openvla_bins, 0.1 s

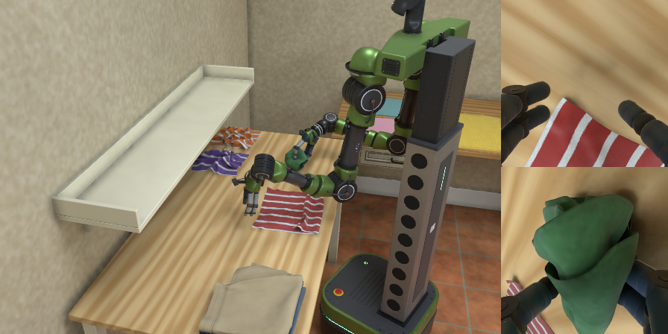R 229 -43 2302, -50 86 11, 67 29 69, 16, tips 0 -17 146, 12 16 147, -12 16 147. L -13 156 1882, -20 86 46, -21 -50 84, 60, tips 0 39 145, 12 -38 146, -12 -38 146. Base. Camera 1182, -2 -86 -51

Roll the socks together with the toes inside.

129 128 128 132 132 122 49 128 126 128 128 129 128 128 130 128 128 128 128 128 128 128 122 128 128 128 128 128 128 128 128 128 128 128 128
